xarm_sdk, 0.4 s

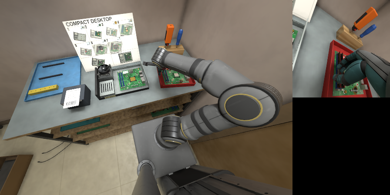R 414 -73 74, -1 0 -100, 77 -64 -1, 16, tips 13 25 104, 18 54 105, 3 53 105. Base. Camera 4 140 534, 48 -14 -86, -28 -96 0
arm.set_servo_cartesian([413.8, -73.0, 73.8, -179.4, 0.2, 50.1])
arm.set_gripper_position(165)
arm.move_thumb(12.8, 25.4, 104.2)
arm.move_index(17.6, 53.8, 105.0)
arm.move_middle(3.4, 53.4, 105.2)
base.move(0.0, 0.0, 0.0)

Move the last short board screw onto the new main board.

arm.set_servo_cartesian([363.5, -142.9, 58.5, -180.1, 0.2, 35.8])
arm.set_gripper_position(167)
arm.move_thumb(12.6, 24.5, 104.6)
arm.move_index(17.6, 54.0, 105.1)
